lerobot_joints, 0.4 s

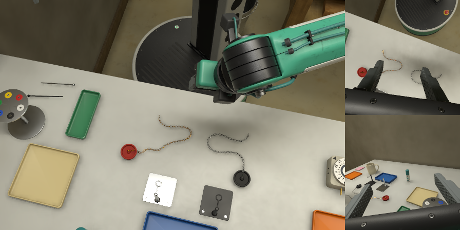R joints 9 6 -12 103 80 -59 114, 575 -11 1089, 36 93 -7, 93 -36 5, 110. L joints -19 60 8 120 81 -89 67, 364 399 1012, -7 -38 -92, -71 67 -23, 66. Torso joints 827. Camera 654 618 1652, -27 -32 -91, -74 67 -2
{"right_j1.pos": 9.2, "right_j2.pos": 6.2, "right_j3.pos": -12.1, "right_j4.pos": 102.6, "right_j5.pos": 80.5, "right_j6.pos": -59.0, "right_j7.pos": 113.6, "right_grip.pos": 100, "left_j1.pos": -18.6, "left_j2.pos": 59.8, "left_j3.pos": 8.1, "left_j4.pos": 119.7, "left_j5.pos": 81.4, "left_j6.pos": -88.8, "left_j7.pos": 66.6, "left_grip.pos": 60, "t1.pos": 826.7}

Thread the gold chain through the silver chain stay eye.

{"right_j1.pos": 9.2, "right_j2.pos": 6.2, "right_j3.pos": -12.1, "right_j4.pos": 102.5, "right_j5.pos": 80.5, "right_j6.pos": -59.0, "right_j7.pos": 113.5, "right_grip.pos": 100, "left_j1.pos": -18.1, "left_j2.pos": 54.0, "left_j3.pos": 7.6, "left_j4.pos": 114.2, "left_j5.pos": 82.8, "left_j6.pos": -85.3, "left_j7.pos": 75.4, "left_grip.pos": 48, "t1.pos": 826.7}
